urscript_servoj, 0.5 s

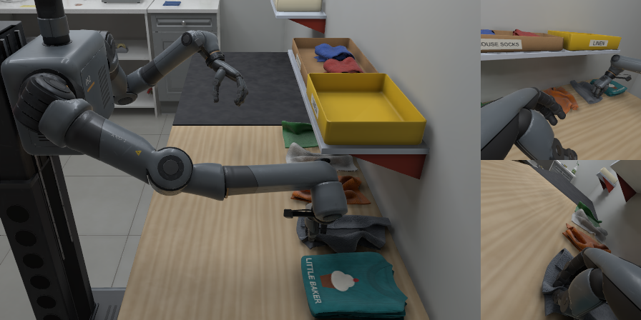R joints 56 24 -27 38 80 -77 -79, 681 -178 17, 1 1 -100, 10 99 1, 0, tips 18 42 121, 25 58 124, 6 58 124, -13 54 121. L joints -4 41 19 133 81 -82 30, 454 243 231, -13 -63 -76, -98 20 1, 51, tips 17 -13 124, 27 -80 125, 6 -81 125, -16 -81 121. Torso joints 681. Base. Camera 477 -1061 782, 1 86 -51, 100 -1 0
servoj([0.9834, 0.4136, -0.4776, 0.6620, 1.3925, -1.3506, -1.3801]) # right
rq_move(255) # right
set_thumb([0.018, 0.042, 0.121]) # right
set_index([0.025, 0.058, 0.124]) # right
set_middle([0.006, 0.058, 0.124]) # right
set_ring([-0.013, 0.054, 0.121]) # right
servoj([-0.0759, 0.7200, 0.3292, 2.3292, 1.4162, -1.4306, 0.5185]) # left
rq_move(119) # left
set_thumb([0.017, -0.013, 0.124]) # left
set_index([0.027, -0.080, 0.125]) # left
set_middle([0.006, -0.081, 0.125]) # left
set_ring([-0.016, -0.081, 0.121]) # left
set_torso([0.681])
set_base([0.000, 0.000, 0.0000])

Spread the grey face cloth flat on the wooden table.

servoj([0.9012, 0.4602, -0.4662, 0.8469, 1.3732, -1.3587, -1.2760]) # right
set_thumb([0.022, 0.072, 0.105]) # right
set_index([0.023, 0.037, 0.115]) # right
set_middle([0.006, 0.047, 0.119]) # right
set_ring([-0.013, 0.053, 0.121]) # right
servoj([-0.0768, 0.7202, 0.3304, 2.3328, 1.4163, -1.4312, 0.5207]) # left
set_index([0.026, -0.080, 0.125]) # left
set_middle([0.006, -0.080, 0.125]) # left
set_ring([-0.015, -0.081, 0.121]) # left
set_base([0.000, 0.000, 0.0003])
